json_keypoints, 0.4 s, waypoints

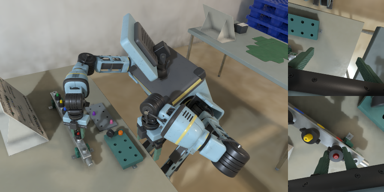R 559 -35 107, -1 1 -100, -75 66 1, 33. L 382 291 257, 0 1 -100, 0 100 1, 110. Base. Camera 783 802 994, -46 -65 -60, -85 52 8
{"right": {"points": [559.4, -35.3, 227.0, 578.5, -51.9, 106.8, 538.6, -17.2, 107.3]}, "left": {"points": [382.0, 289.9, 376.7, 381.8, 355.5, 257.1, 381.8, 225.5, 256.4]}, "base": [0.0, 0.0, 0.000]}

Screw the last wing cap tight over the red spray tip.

{"right": {"points": [559.4, -35.2, 220.4, 576.2, -49.7, 100.2, 541.1, -19.2, 100.6]}, "left": {"points": [382.1, 290.5, 377.0, 381.9, 355.3, 256.9, 382.0, 225.3, 257.1]}}
